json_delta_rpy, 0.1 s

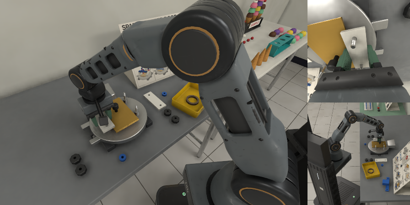R 460 -276 72, 0 0 -100, 84 54 1, 43. Base. Camera 311 108 529, -8 -70 -71, -100 9 2

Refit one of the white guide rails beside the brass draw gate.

{"arm": {"grip": 0.58}}
